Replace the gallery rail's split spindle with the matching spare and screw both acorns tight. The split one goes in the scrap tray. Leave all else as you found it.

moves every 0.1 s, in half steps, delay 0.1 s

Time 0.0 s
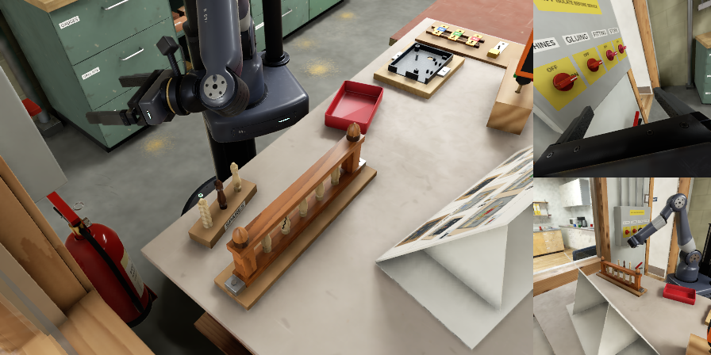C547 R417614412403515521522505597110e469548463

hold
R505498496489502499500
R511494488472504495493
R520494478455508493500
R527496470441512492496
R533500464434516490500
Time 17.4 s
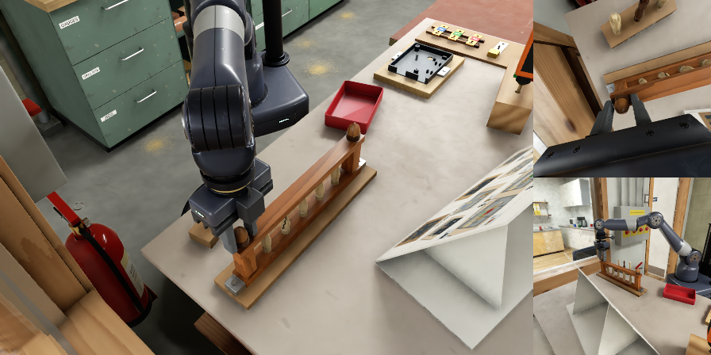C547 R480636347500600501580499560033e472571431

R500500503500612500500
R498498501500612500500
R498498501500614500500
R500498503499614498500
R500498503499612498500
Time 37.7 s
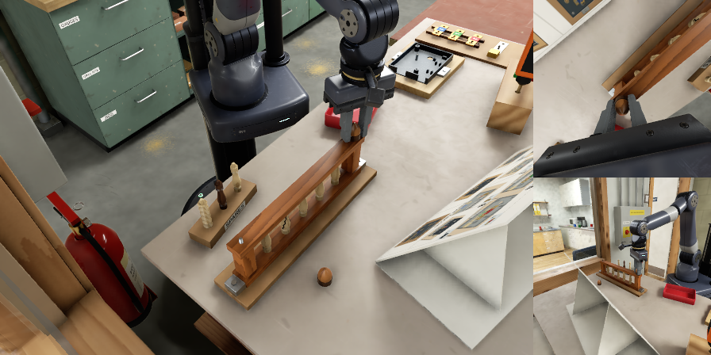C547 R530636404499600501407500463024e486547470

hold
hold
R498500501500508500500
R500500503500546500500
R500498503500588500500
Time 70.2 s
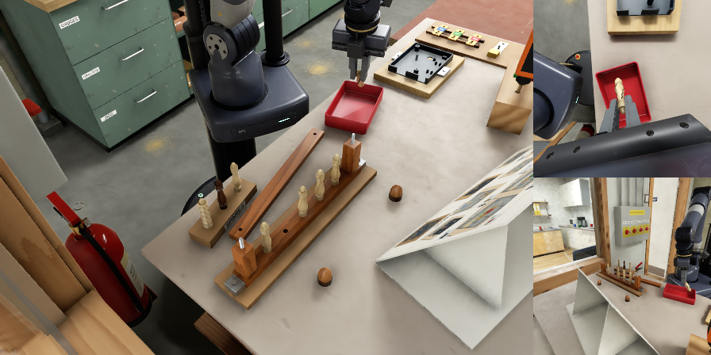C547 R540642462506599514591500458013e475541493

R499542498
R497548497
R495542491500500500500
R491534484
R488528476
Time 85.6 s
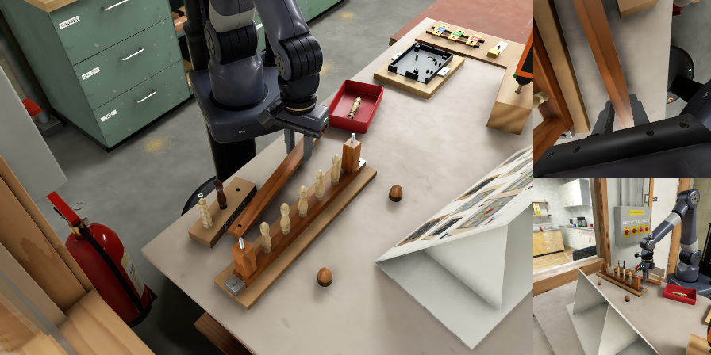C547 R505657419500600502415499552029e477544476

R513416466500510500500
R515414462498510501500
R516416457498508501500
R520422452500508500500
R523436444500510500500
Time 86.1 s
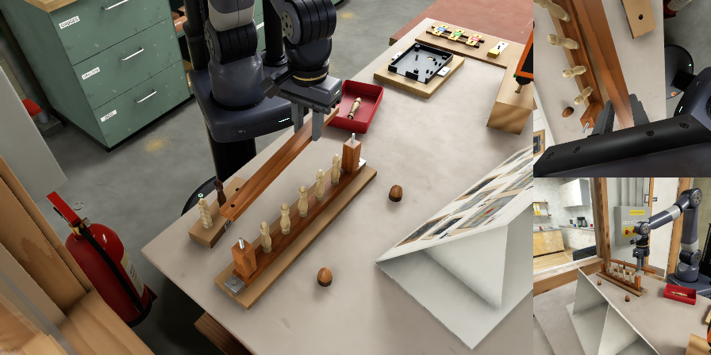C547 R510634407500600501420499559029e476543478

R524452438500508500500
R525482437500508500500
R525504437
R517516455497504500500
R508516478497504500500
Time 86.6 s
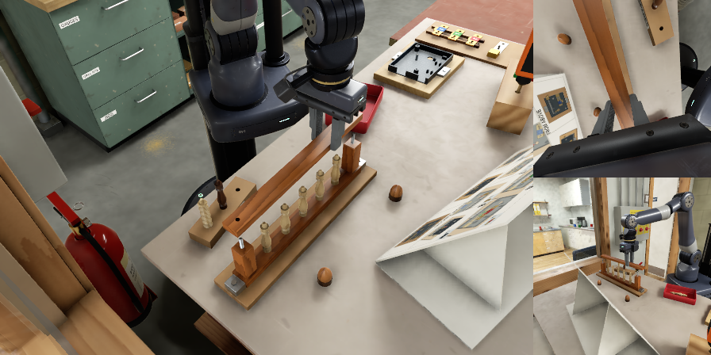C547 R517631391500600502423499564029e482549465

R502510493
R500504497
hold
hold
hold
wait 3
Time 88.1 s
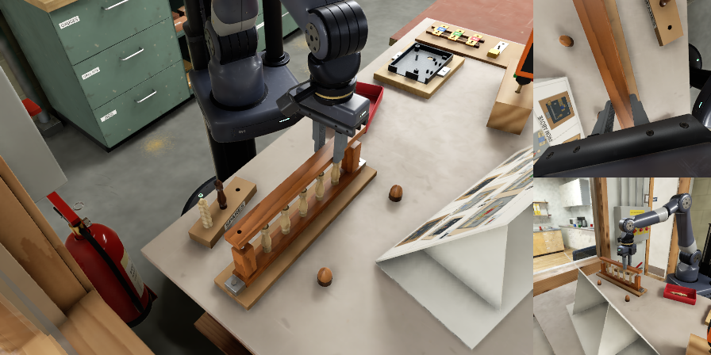C547 R517634390500600501424499565029e483549463

R498510501
R498512501
R498514501
R498514501
R498514501
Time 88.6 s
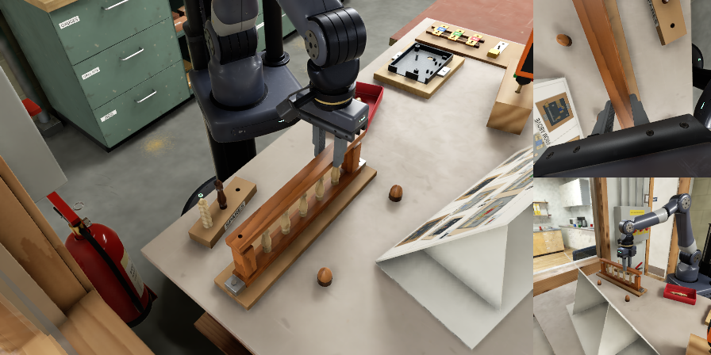C547 R517637390500600501424499565029e483550462

R498516501
R498516501
R498514501
R498514501
R498516501
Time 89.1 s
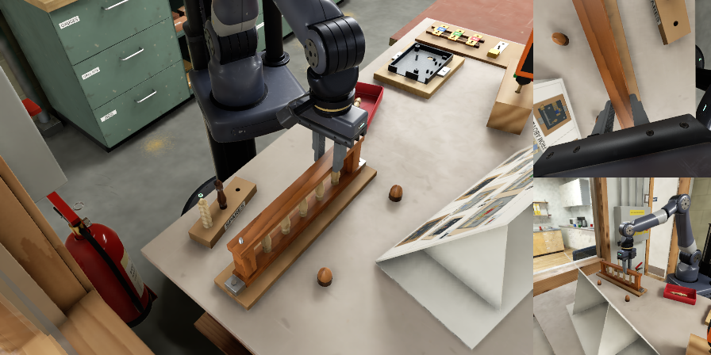C547 R517640390500600501424499565029e483550461

R498520501
R498524501
R498526501
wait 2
R498514501
R498502501500500500515
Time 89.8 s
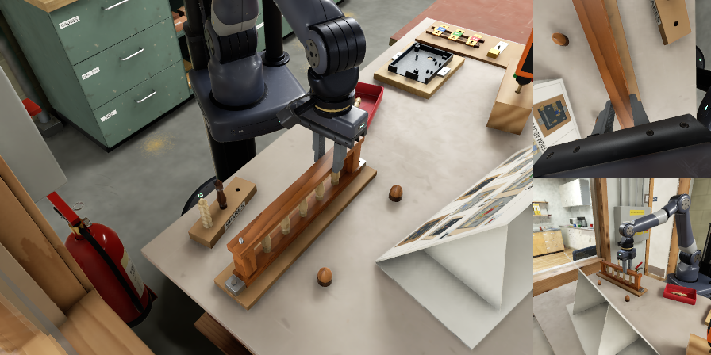C547 R517640390500600501424499565029e484550461

R498500501
R498498501
hold
hold
hold
R498482501
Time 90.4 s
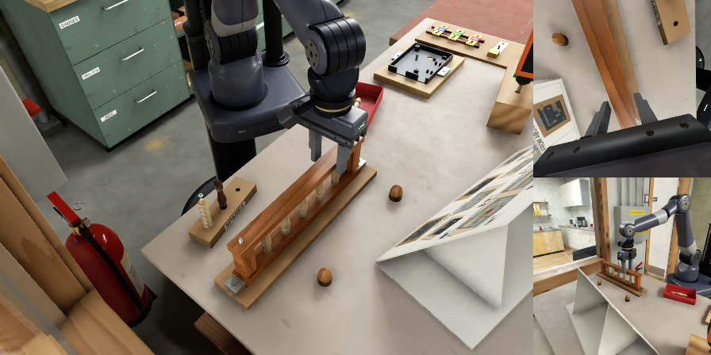C547 R517640390500600501424499565044e483550462

R504464502
R525462502
R549470503
R575480502500502500500
R592494504
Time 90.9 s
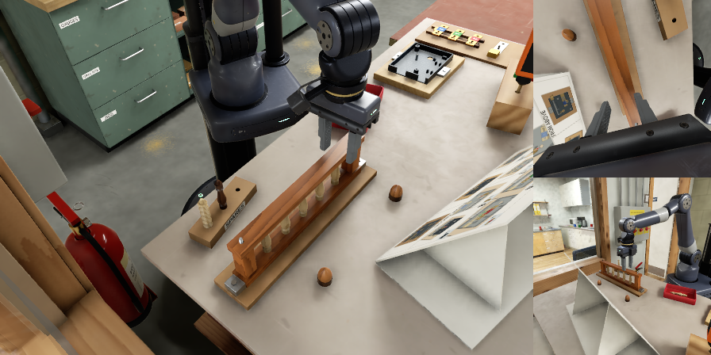C547 R525632390500600501424499565044e487551462

R595518504
R588542505500502500500
R569564504
R551578501
R527570501
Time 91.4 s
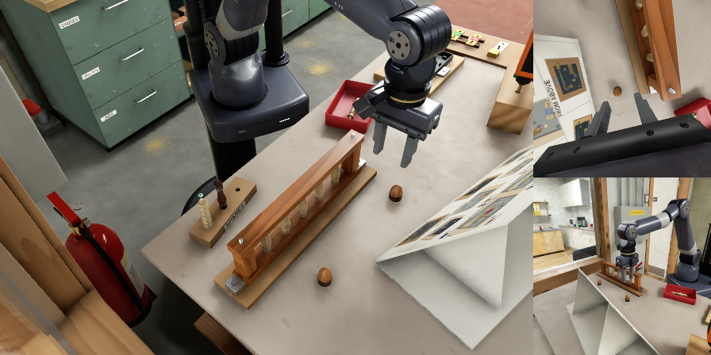C547 R547640391499600501425498567044e498558456

R508548501
R498526501
R498510501
hold
hold
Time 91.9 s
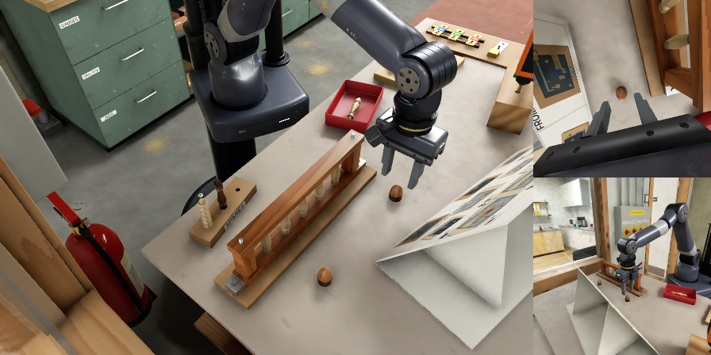C547 R551652391499600501425499567044e502562453

hold
R497520500500502497496
R497540500500502497491
R497548500
R497544500
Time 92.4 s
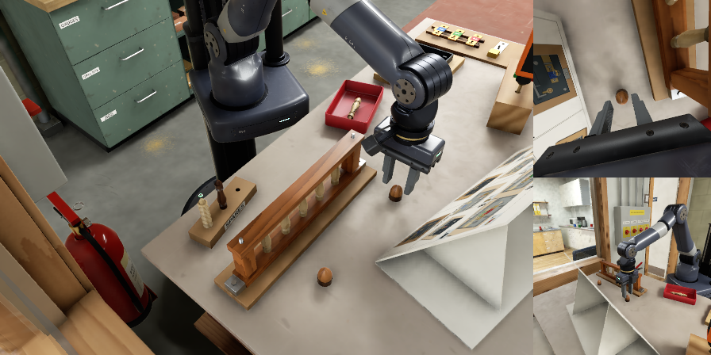C547 R551660391500600501426500567035e503564451

R497530500
R498514501
R498504501
hold
R497498500500500500465
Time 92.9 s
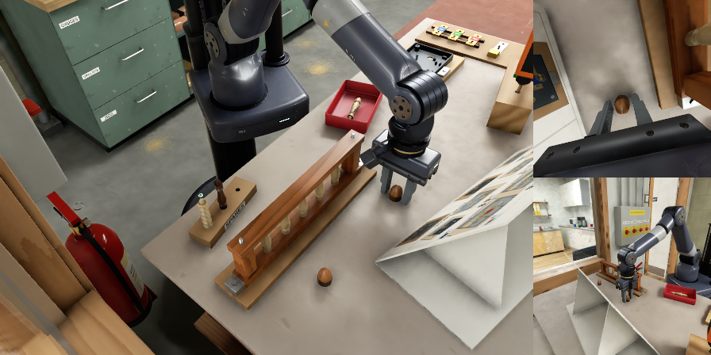C547 R551664391500600501426499567035e504565450

hold
R498498501
hold
hold
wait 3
R495476504500490500500
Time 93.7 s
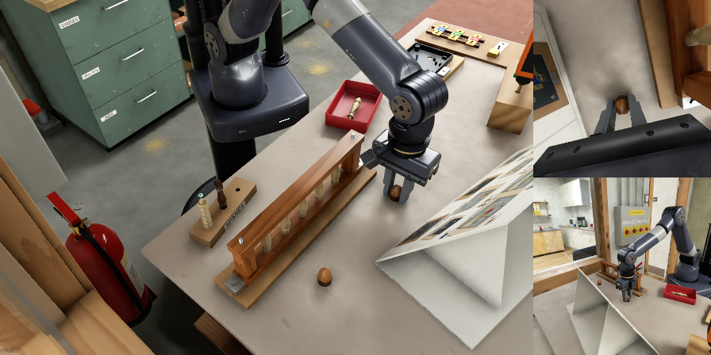C547 R551664391500600501426499567024e504565450

R490452506500478500500
R482428513500460500500
R473412518500442500500
R468404521500434500500
R464402522500432500500
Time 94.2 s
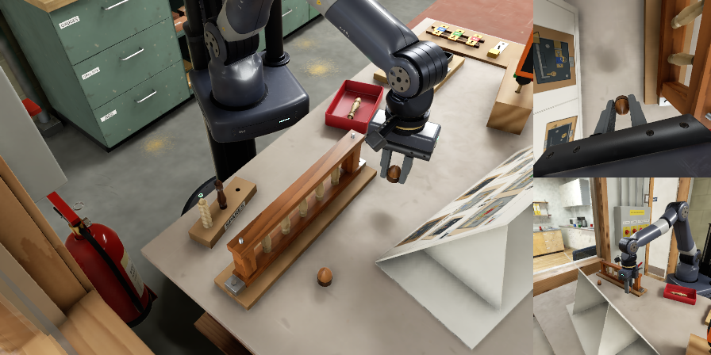C547 R546647394500600501407500536024e497556458

R458412528500434500500
R452424533500436500500
R449458535501444502500
R447488534501452502500
R461510525500466500500
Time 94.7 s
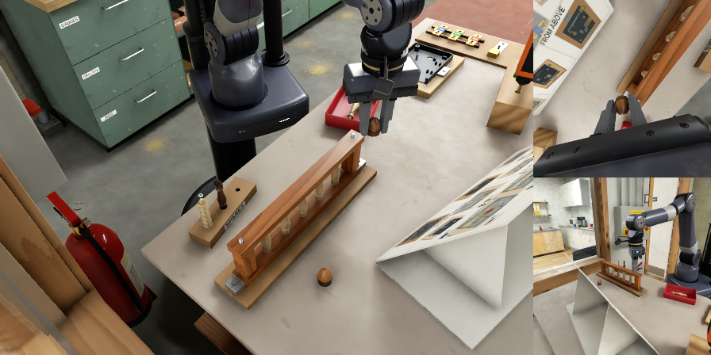C547 R534629402500600501402500479024e486548469

R476516515500478500500
R488514507500488500500
R494506502500496500500
hold
R498500501
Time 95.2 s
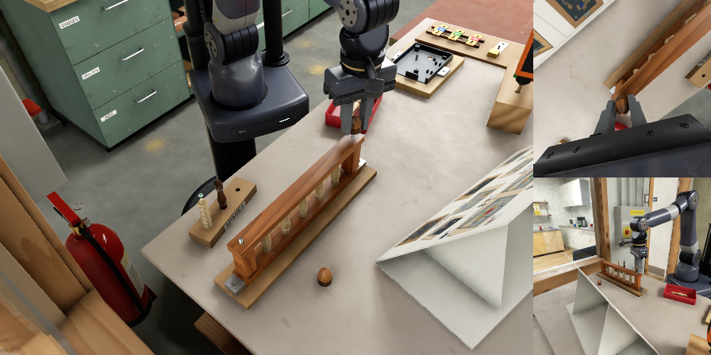C547 R530632405500600501406500465024e485547471

hold
hold
R498498501
R498498501500498500500
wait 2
R497504500500502500500
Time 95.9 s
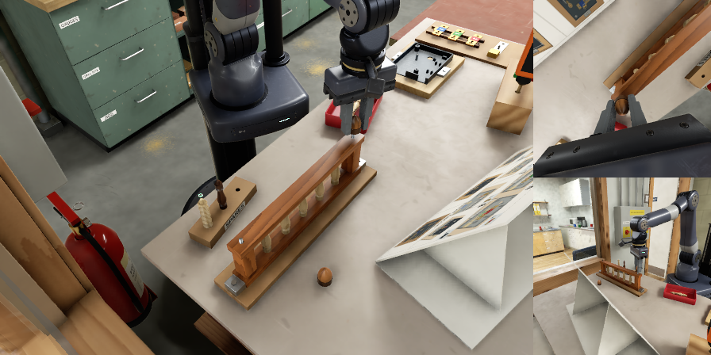C547 R530632405500600501407500464024e485547471

R499510498
R499512498
R497510500
R497510500
R498510501500508500500
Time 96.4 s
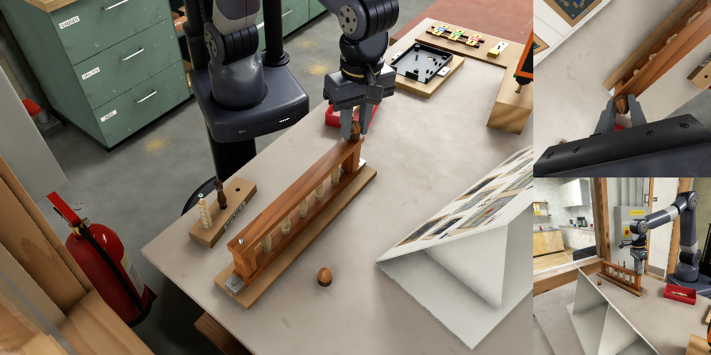C547 R530635404500600501406500465024e485547470

R498506501498550501500
R497504500498594501500
R497504500498614501500
R497504500498618501500
R498504501498618501500
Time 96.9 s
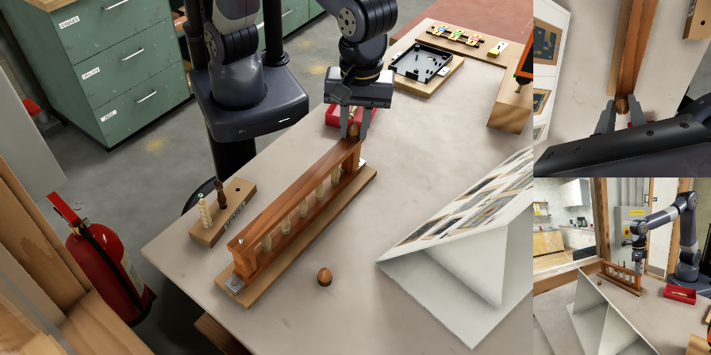C547 R530635404500600501405499533024e485547470

R498504501498620501500
R498504501500620500500
R498504501500618500500
R500504500500616500500
R500504500500618500500
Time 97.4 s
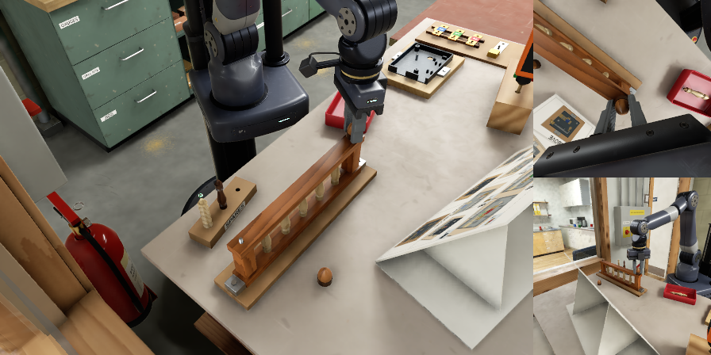C547 R530635405500600501499499600024e485547470

R500502500500618500500
R500502500500618500500
R500502500498618501500
R500502500498620501500
R500502500500620500500
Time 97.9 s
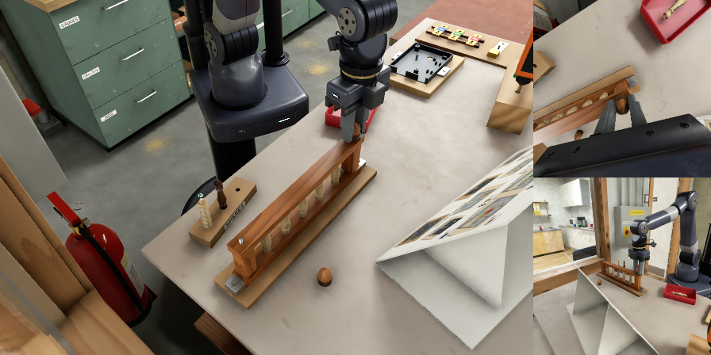C547 R530635405499600501589500545024e485547470

R500502500498618501500
R499502498498618501500
R499502498498618501500
R499502498498620501500
R499502498498620501500
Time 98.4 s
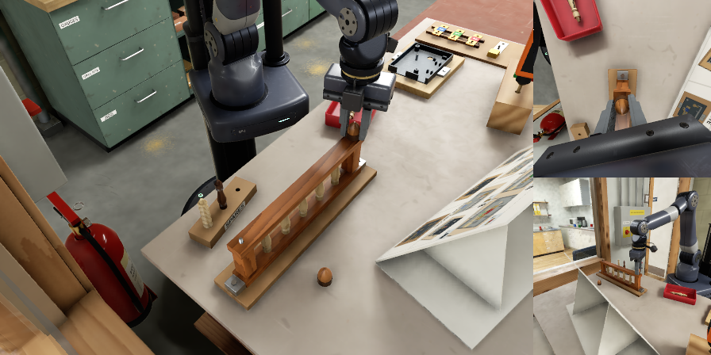C547 R530636405500600501580501440024e485547470

R499502498498620501500
R499502498498618501500
R499502498498618501500
R499502498498620501500
R499502498498618501500
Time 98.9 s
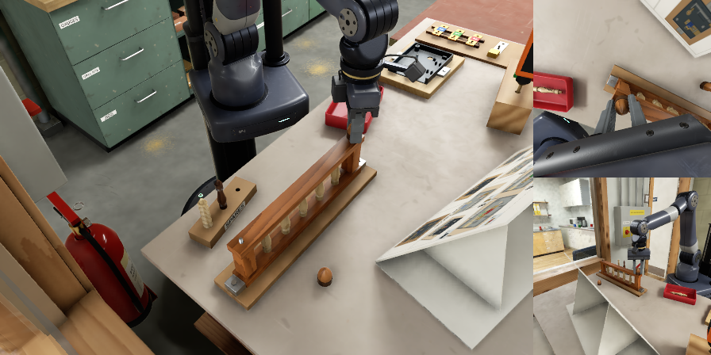C547 R530636405500600501481501402024e486547470

R499502498498610501500
R497502500498570501500
R497502500500526500500
hold
hold
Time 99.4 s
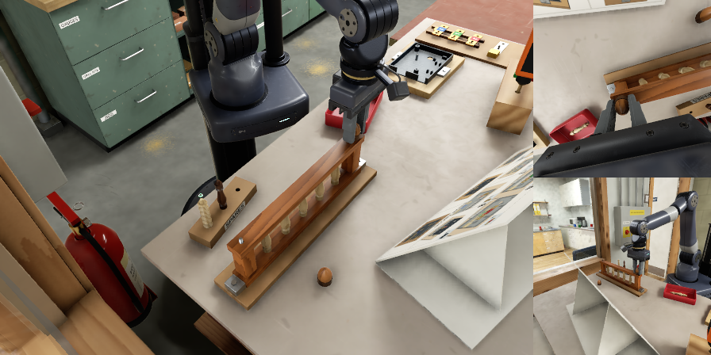C547 R530636405500600501434501425024e486547470

R498500501
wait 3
R498500501500500500510
R498500501500500500509
hold
R497498500
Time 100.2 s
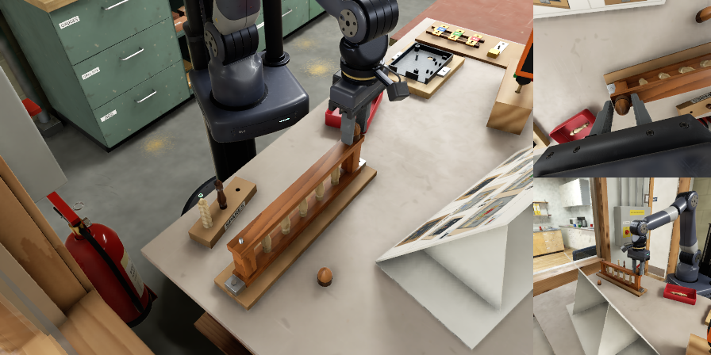C547 R530636405499600502434501425033e486547470

R497498500500482500500
R498498501500440500500
R498498501500404500500
R497498503500388500500
R498498501500388500500
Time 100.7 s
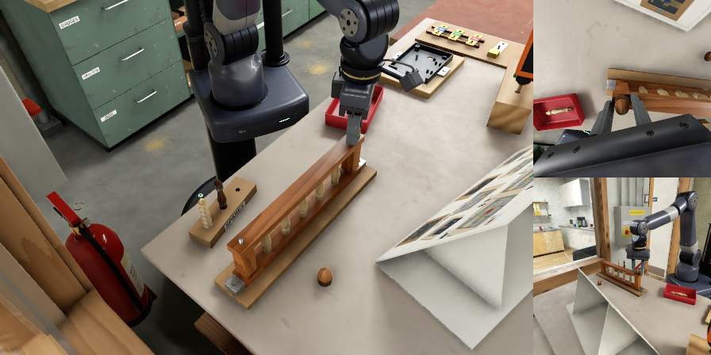C547 R530636405499600501480501402033e486547470

R498498501502388499500
R497498500502388499500
R497498500500388500500
R498500501500388500500
R498500501502386499500
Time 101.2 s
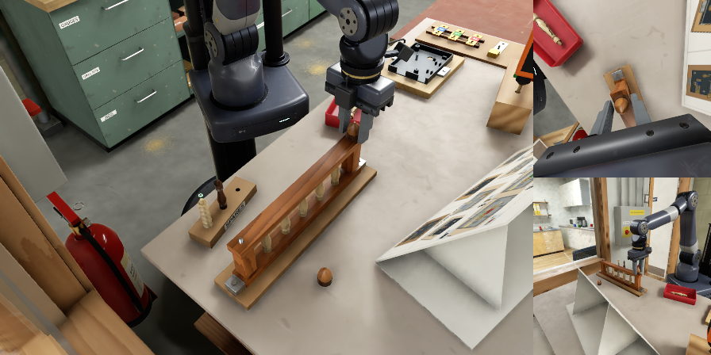C547 R530635405499600501583501444033e485547470

R498498501502386499500
R498498501500388500500
R498500501500388500500
R497500500500390500500
R497498500500390500500
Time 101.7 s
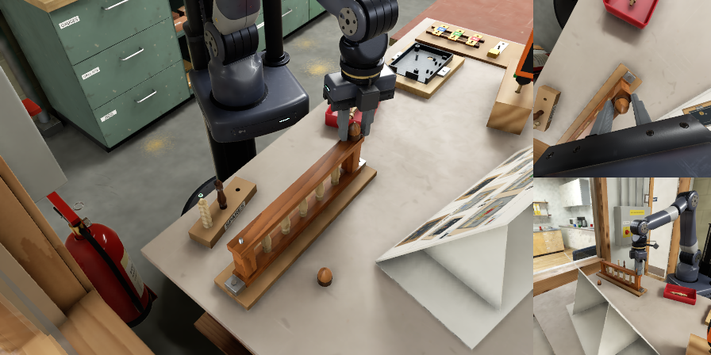C547 R530636405499600501589500546033e485547470

R498498501500386500500
R498498501501388502500
R498500501501388502500
R498500501502388499500
R498498501502388499500
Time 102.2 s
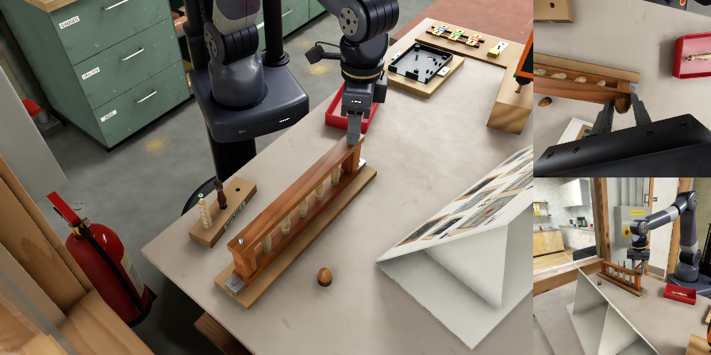C547 R530636405499600501502499600033e485547470

R497498500500388500500
R498500501500386500500
R498500501500404500467
R498498501500448500500
hold
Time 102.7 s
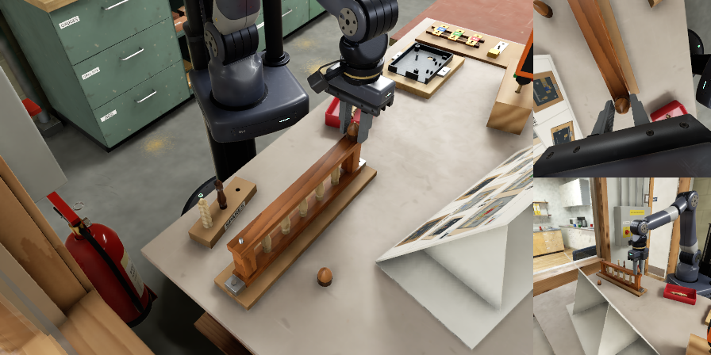C547 R530636405499600501426499567026e485547470

hold
R498498501500518500500
R498498501500562500500
R498498501500598500500
R498498501500612500500
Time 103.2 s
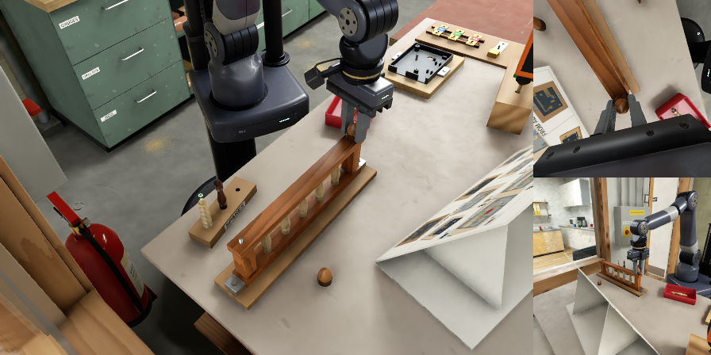C547 R530636405499600501458499591024e485547470

R497498500500612500500
R498498501498614501500
R498498501498612501500
R498498501497610500500
R498498501497614500500
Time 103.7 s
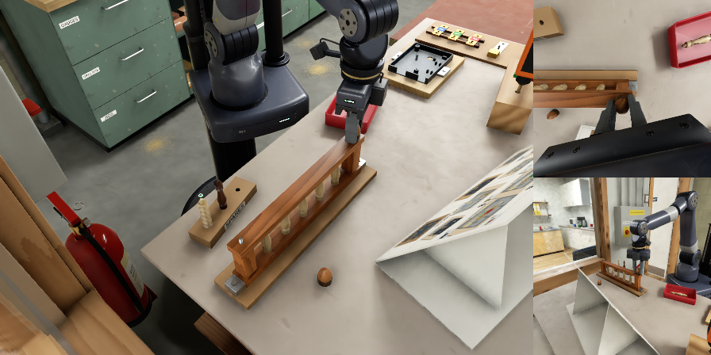C547 R530636405499600501559499581024e485547470

R498498501498614501500
R498498501498614501500
R498498501498614501500
R498498501498614501500
R498498501498612501500
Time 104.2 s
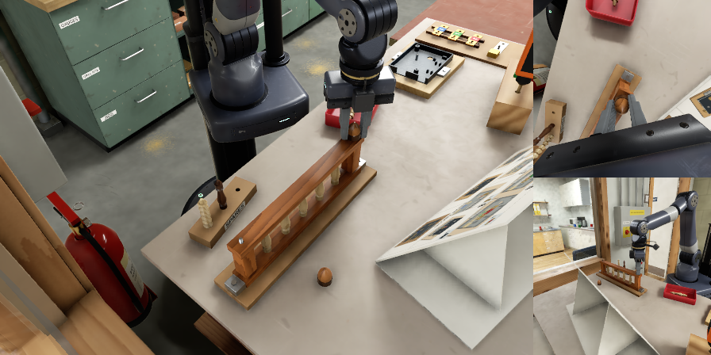C547 R530636405500600501599500486024e485547470

R498498501498612501500
R498498501498612501500
R498498501498614501500
R498498501498614501500
R498498501500612500500
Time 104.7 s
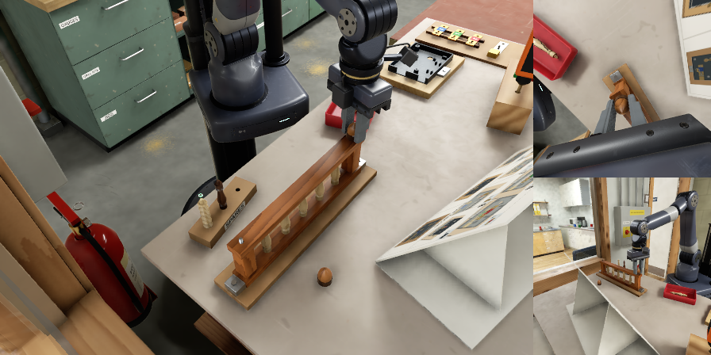C547 R530636405500600501545501411024e485547470

R498498501500612500500
R498498501500612500500
R498498501498612501500
R498498501498596501500
R498498501500552500500
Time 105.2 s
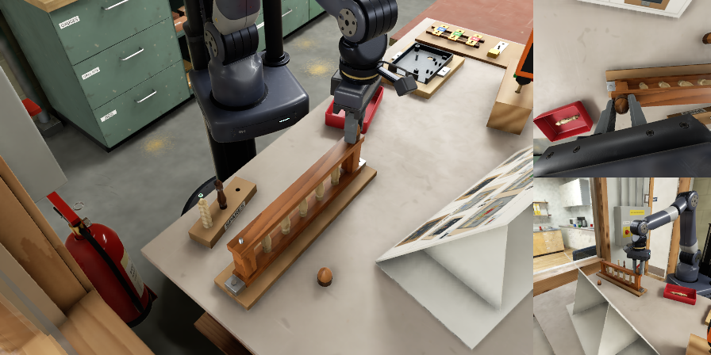C547 R530636405500600501439501421024e485547470

hold
hold
R498498501500500500510
R498498501500500500509
hold
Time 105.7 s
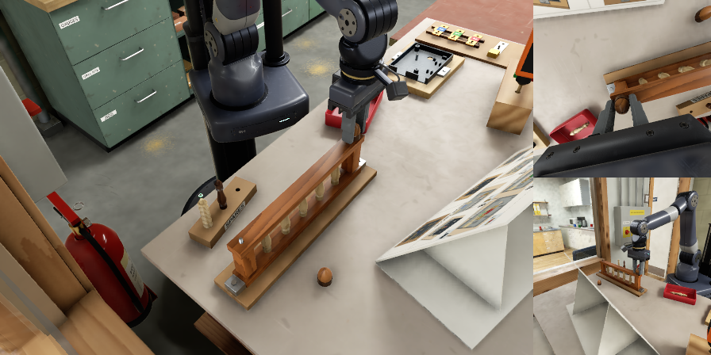C547 R530636405500600501434501425034e485547470

hold
R497500500500496500500
R497500500500462500500
R498498501500418500500
R498498501500394500500
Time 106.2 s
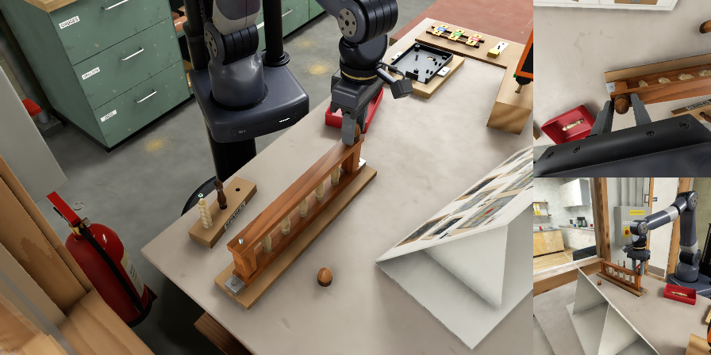C547 R530636405499600501460501408033e485547470

R498498501500388500500
R498500501500386500500
R498500501502386499500
R497498500502386499500
R497498500500388500500
